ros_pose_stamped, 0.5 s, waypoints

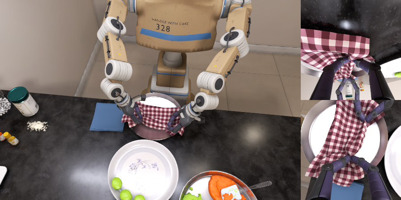R 528 -126 42, -8 39 -92, 98 19 0, 0, tips 0 -9 146, 0 7 146. L 544 10 20, 2 -51 -86, 100 4 0, 0, tips 0 9 146, 0 -8 146. Camera 1024 -19 867, -58 -7 -81, -11 99 0
right_pose: {position: {x: 0.5282, y: -0.1258, z: 0.0417}, orientation: {x: -0.624, y: -0.755, z: -0.127, w: 0.156}}
right_gripper: {position: 0.0000}
right_thumb: {thumb_x: 0.0000, thumb_y: -0.0087, thumb_z: 0.1464}
right_index: {index_x: 0.0000, index_y: 0.0074, index_z: 0.1461}
left_pose: {position: {x: 0.5445, y: 0.0104, z: 0.0198}, orientation: {x: 0.670, y: 0.693, z: -0.181, w: 0.191}}
left_gripper: {position: 0.0000}
left_thumb: {thumb_x: 0.0000, thumb_y: 0.0088, thumb_z: 0.1458}
left_index: {index_x: 0.0000, index_y: -0.0076, index_z: 0.1459}

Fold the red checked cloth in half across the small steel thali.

right_pose: {position: {x: 0.5284, y: -0.1258, z: 0.0417}, orientation: {x: -0.624, y: -0.755, z: -0.127, w: 0.155}}
right_thumb: {thumb_x: 0.0000, thumb_y: 0.0047, thumb_z: 0.1402}
right_index: {index_x: 0.0000, index_y: -0.0108, index_z: 0.1376}
left_pose: {position: {x: 0.5439, y: 0.0105, z: 0.0178}, orientation: {x: 0.670, y: 0.694, z: -0.182, w: 0.190}}
left_gripper: {position: 0.0331}
left_thumb: {thumb_x: 0.0000, thumb_y: 0.0259, thumb_z: 0.1461}
left_index: {index_x: 0.0000, index_y: -0.0251, index_z: 0.1462}
